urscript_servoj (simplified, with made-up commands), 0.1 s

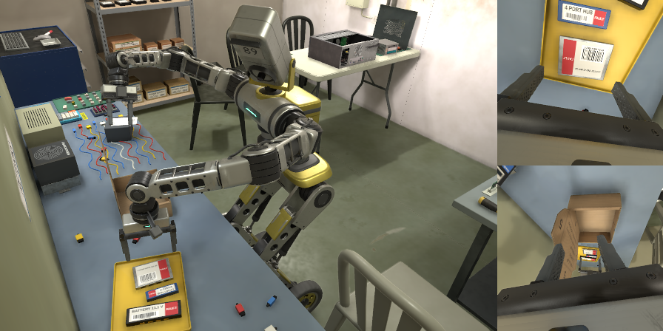R joints 111 54 -94 88 -60 75 -60, 513 -204 235, 20 51 -84, -97 0 -24, 53. L joints 107 36 -119 69 -72 78 -73, 559 275 78, 3 2 -100, 98 -18 3, 109. Torso joints 270. Base. Camera 654 1000 815, -39 -73 -56, -89 46 1
right: servoj([1.9329, 0.9416, -1.6433, 1.5282, -1.0469, 1.3136, -1.0433])
right: rq_move(132)
left: servoj([1.8659, 0.6303, -2.0696, 1.2018, -1.2629, 1.3527, -1.2696])
left: rq_move(2)
set_torso([0.270])
set_base([0.000, 0.000, 0.0000])

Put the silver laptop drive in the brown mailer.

right: servoj([1.9015, 0.8578, -1.6268, 1.3630, -1.0144, 1.3255, -1.0640])
left: servoj([1.8419, 0.6244, -2.0624, 1.1217, -1.2291, 1.3802, -1.2692])
set_base([0.000, 0.000, -0.0002])
